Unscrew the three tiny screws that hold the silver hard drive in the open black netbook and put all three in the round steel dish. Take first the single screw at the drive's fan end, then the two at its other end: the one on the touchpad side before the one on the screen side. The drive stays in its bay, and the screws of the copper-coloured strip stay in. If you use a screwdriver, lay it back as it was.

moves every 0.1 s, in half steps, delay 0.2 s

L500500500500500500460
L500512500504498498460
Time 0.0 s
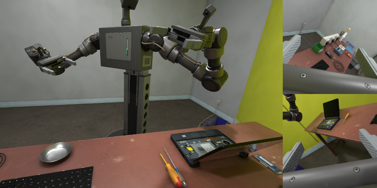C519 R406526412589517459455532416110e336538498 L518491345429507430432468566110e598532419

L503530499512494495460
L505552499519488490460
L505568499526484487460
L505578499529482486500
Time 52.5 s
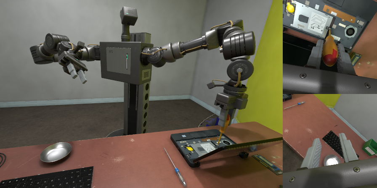C519 R442531374555546430459443429037e350514451 L587567363500600500592500539027e604477418

L500500500501618498500
L500500500501620498500e483474493
L501500498501620498500
L501500498498620499500
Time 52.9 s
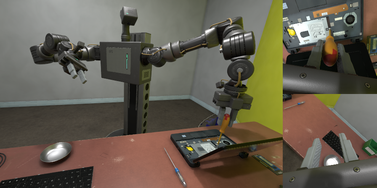C519 R442531374555546430459443429037e350514451 L587567363499600500596501473027e603474418

L501500498498618499500
L501500498498618499500
L501500498499618497500
L501500498497620498500e481472494
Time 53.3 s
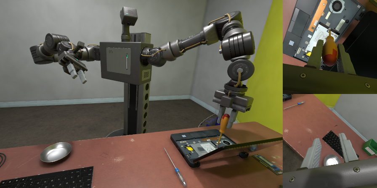C519 R442531374555546430459443429037e350514451 L586567363499600501545501410027e600469417

L500500500498618499500
L500500500498618499500
L501500498498618499500
L501500498498618499500
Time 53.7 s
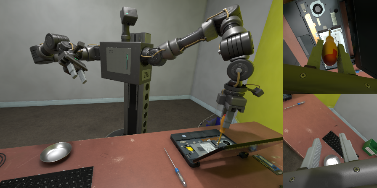C519 R442531374555546430459443429037e350514451 L586567363500600501465501406027e596464415

L500500500498618499500
L499500502500618500500
L499500502500618500500
L500500500500618500500e474476490
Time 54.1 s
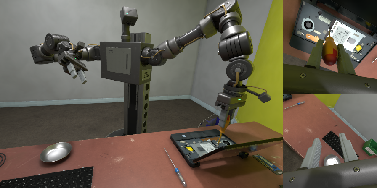C519 R442531374555546430459443429037e350514451 L586567363500600500408500462027e592460414

L502500501500618500500
L502500501498618499500
L502500501498618499500
L502500501498618499500
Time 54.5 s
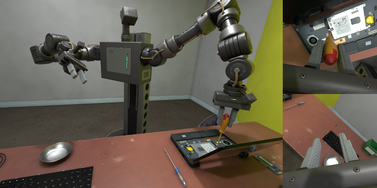C519 R442531374555546430459443429037e350514451 L586567363499600501409499542027e587456412

L503500499499620497500
L503500499499618497500
L503502499498612499500
L501504498498574499500
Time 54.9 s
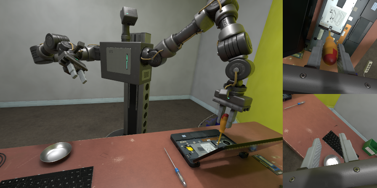C519 R442531374555546430459443429037e350514451 L586567363499600500468499595027e583452410

L501506498498524499500
L501508498498460499500
L500508500500412500500e518512505
L498508499500386500500
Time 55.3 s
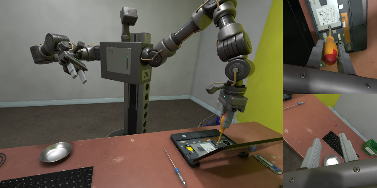C519 R442531374555546430459443429037e350514451 L586567363500600500520500598027e579451408

L498508499500380500500
L499508497497378501500
L501508498497380501500
L501508498499378502500
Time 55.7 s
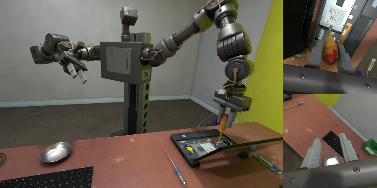C519 R442531374555546430459443429037e350514451 L586567363501600501454500589027e583453409

L501506498500378500500
L499508497500378500500
L498506499500378500500
L500508500499378502500e523522508
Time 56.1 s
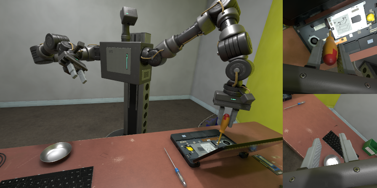C519 R442531374555546430459443429037e350514451 L587567363500600500404500527027e588457412

L500506500499378502500e521522507
L498508499500380500500
L498508499500378500500
L498508499499378502500
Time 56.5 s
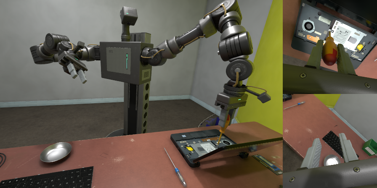C519 R442531374555546430459443429037e350514451 L587567363500600500415500448027e593460414

L498506499499378502500
L498506499499378502500
L498506499499378502500
L498506499499378502500
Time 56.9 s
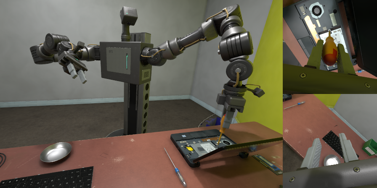C519 R442531374555546430459443429037e350514451 L587567363501600501480501402027e597465415

L499506497499378502500
L499506497497380501500
L499506497497378501500e514522508
L498506499498380499500
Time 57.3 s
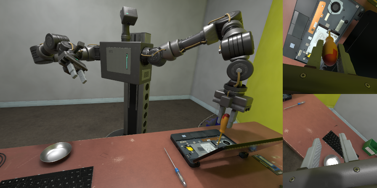C519 R442531374555546430459443429037e350514451 L587567363500600501558501419027e600470417

L500506500500378500500
L498506499500378500500
L500506500499386502500
L498506499497426501500
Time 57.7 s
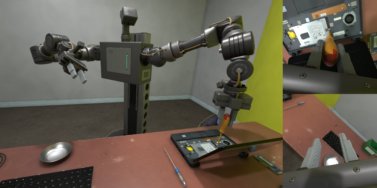C519 R442531374555546430459443429037e350514451 L587567363500600500599500488027e602474418

L498506499500468500500
L498506499500492500500
hold
hold
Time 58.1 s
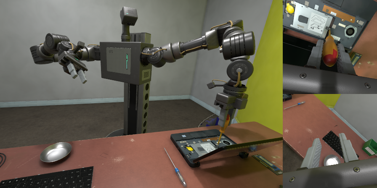C519 R442531374555546430459443429037e350514451 L587567363500600500592500539027e604477418

hold
L500504500
L500500500500506500500
L500500500500544500500
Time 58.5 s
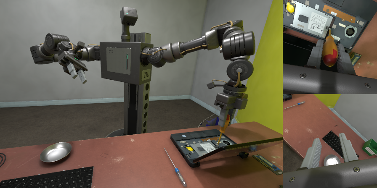C519 R442531374555546430459443429037e350514451 L587567363500600500592500540027e604477418

L500500500500586500500
L500500500500612500500
L500500500501618498500
L500500500501618498500e485474494
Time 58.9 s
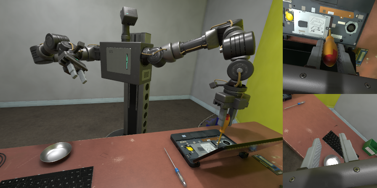C519 R442531374555546430459443429037e350514451 L587567363500600500599500512027e604476418

L501500498501618498500
L501500498498620499500
L501500498498618499500
L501500498498618499500
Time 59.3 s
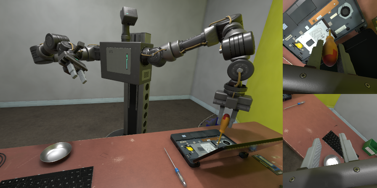C519 R442531374555546430459443429037e350514451 L587567363499600500577501436027e601471417

L501500498499618497500
L501500498498618499500e481472494
L500500500498618499500
L500500500498618499500
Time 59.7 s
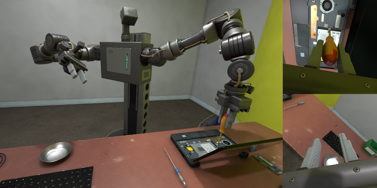C519 R442531374555546430459443429037e350514451 L587567363499600501506501400027e598467416

L500500500498618499500
L500500500498618499500
L500500500500618500500
L500500500500620500500
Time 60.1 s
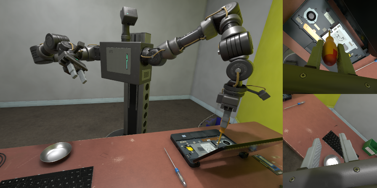C519 R442531374555546430459443429037e350514451 L586567363500600501431500428027e594462415

L500500500500618500500
L500500500498618499500e475476491
L502500501498618499500
L502500501498618499500
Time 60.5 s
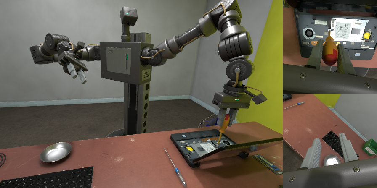C519 R442531374555546430459443429037e350514451 L586567363500600501400500502026e590458413

L502500501498618499500
L503500499498618499500
L503500499498618499500
L501500498498618499500
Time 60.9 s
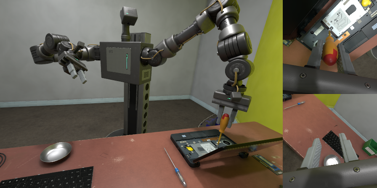C519 R442531374555546430459443429037e350514451 L586567363500600500433500574026e585454411

L501500498498612499500e469484482
L501504498498572499500
L501506498498524499500
L500508500498460499500
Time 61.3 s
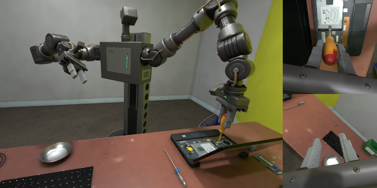C519 R442531374555546430459443429037e350514451 L586567363499600500507500600026e580451408

L500508500498412499500
L500508500500386500500
L499508497500380500500
L499508497499378502500
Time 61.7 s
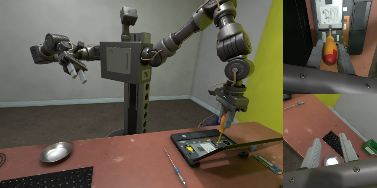C519 R442531374555546430459443429037e350514451 L586567363500600500492500600026e581451408

L499508497497380501500
L501508498497380501500
L501508498500378500500
L501508498500378500500
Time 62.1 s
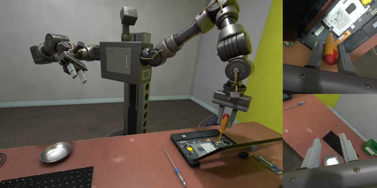C519 R442531374555546430459443429037e350514451 L586567363500600500422500563026e586455411

L501508498500378500500
L500508500498378499500
L500508500498378499500e520522509
L500508500499380502500
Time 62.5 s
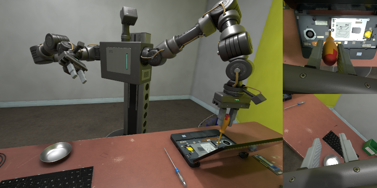C519 R442531374555546430459443429037e350514451 L587567363500600501401500486026e591459413

L500506500499378502500
L498506499501378503500
L498506499499380502500
L498506499499378502500
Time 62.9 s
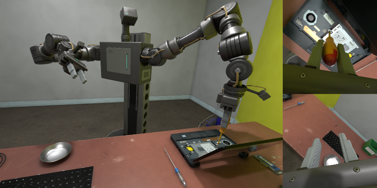C519 R442531374555546430459443429037e350514451 L587567363501600500443500418026e595463415

L498506499499378502500
L498506499499378502500
L498506499499380502500
L498506499499380502500e515522506
